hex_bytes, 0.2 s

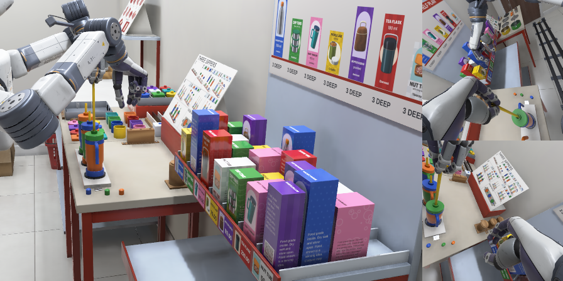R -218 308 1326, 0 100 0, 52 0 85, 24, tips 15 27 125, 24 66 125, 6 66 125, -10 40 66, -21 39 59. L -353 283 1509, 0 100 0, -75 0 66, 0, tips 15 -39 124, 24 -52 126, 6 -53 126, -10 -41 61, -22 -40 55. Base. Camera 1471, 1 29 96, 100 -5 0

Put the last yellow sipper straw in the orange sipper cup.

800800800800800800BFE8008008008008008008008008008008008008008008007F781888F822817800FFF800800800800800800800800800800800800800800800800800800
